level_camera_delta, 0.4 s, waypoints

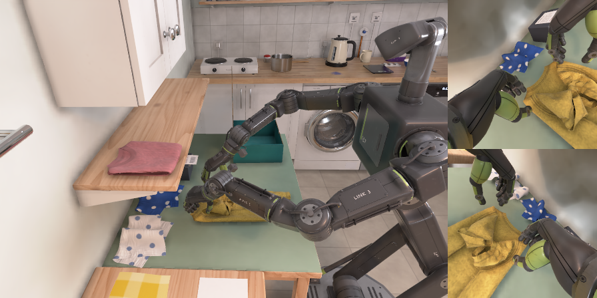R -51 739 970, 0 100 -9, -97 -3 -25, 34, tips 15 22 124, 21 71 126, 4 71 125, -12 71 122, -28 73 109. L -99 742 831, 2 99 15, 85 6 -52, 33, tips 15 -23 124, 21 -71 126, 4 -71 125, -13 -71 122, -27 -74 109. Base. Camera 1625, -1 51 86, 100 3 0

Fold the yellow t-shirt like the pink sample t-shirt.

R435513515502520499501t500500500i500500500m500500500r500500500l500500500 L473516504505483498501t500500500i500500500m500500500r500500500l500500500 B500500500
